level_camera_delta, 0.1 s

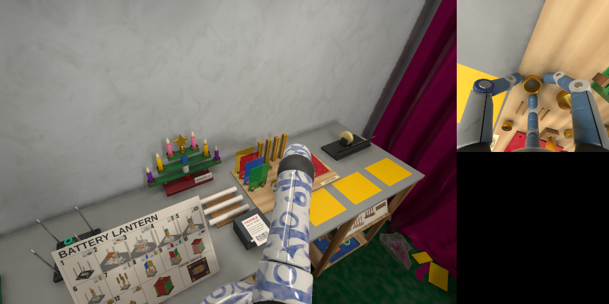R 265 835 676, -1 100 0, -37 0 93, 43, tips 0 -30 147, 26 15 147, -25 15 146. Base. Camera 858, 0 65 76, 100 0 0

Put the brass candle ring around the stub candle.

R500500500500500500491t500505500i496498500m504498500 B500500500
